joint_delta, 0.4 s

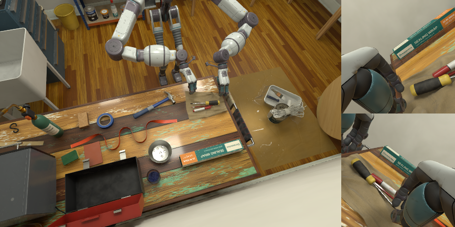R joints 98 41 -89 118 11 -74 83, 752 -51 68, 36 -1 -93, 93 8 35, 6, tips 22 46 152, 30 72 154, 6 74 154. L joints 85 46 -66 108 16 -61 62, 837 148 76, 36 0 -93, -93 9 -36, 13, tips 22 -41 153, 30 -74 154, 6 -75 155. Torso joints 387. Base. Camera 1426 -410 1192, -43 13 -90, 28 96 0

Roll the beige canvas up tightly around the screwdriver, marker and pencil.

R479493493479461513516505t499496501i500502500m500500500 L478489499476468525509487t501488496i500508497m500505498 B500500500
